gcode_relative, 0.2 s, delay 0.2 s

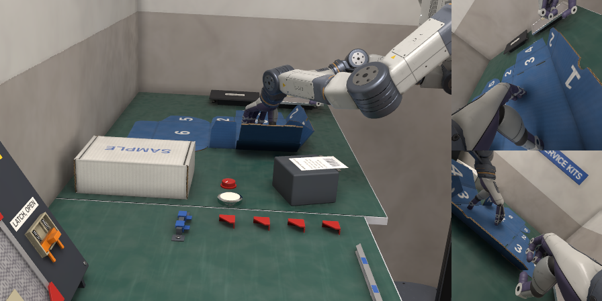R 403 -286 70, 40 8 -91, 90 18 41, 13, tips 17 19 106, 22 49 94, 6 44 74, -10 40 66, -22 39 60. L 533 -66 16, 2 -2 -100, -36 93 -2, 96, tips 15 9 123, 21 -106 124, 4 -106 125, -13 -107 122, -28 -104 102. Camera 615 1524 520, 2 -94 -33, -100 -3 5

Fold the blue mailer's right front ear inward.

T1 G91 G1 X0.0 Y-0.1 Z0.5 A0.0 B0.0 C0.0 S9.2
T1 M100 (index) 0.4 -2.8 -5.3
T2 G91 G1 X0.0 Y0.0 Z0.0 A0.0 B0.0 C0.0 S85.3
